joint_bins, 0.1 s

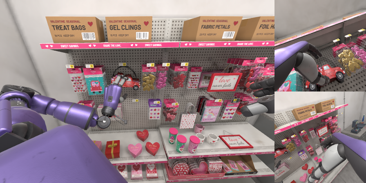R joints 92 37 -50 136 -111 87 -61, 551 -11 1660, 9 75 -65, 99 -12 -1, 168, tips 26 -19 216, 37 182 218, 7 183 219, -22 184 213, -49 181 180. L joints 112 94 -148 132 -65 -88 123, 643 694 1460, 91 41 -8, -7 -4 -100, 120, tips 27 -9 218, 41 -155 219, 11 -155 219, -17 -70 116, -38 -68 104. Torso joints 748. Camera 104 62 1817, 66 61 -44, 67 -74 -1

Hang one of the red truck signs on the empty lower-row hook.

128 128 128 128 128 128 128 255 128 128 128 128 128 128 128 128 128 128 128 128 128 128 128 118 120 133 126 128 114 121 182 128 128 128 128 128 128 128 128 128 128 128 128 128 128 128 128
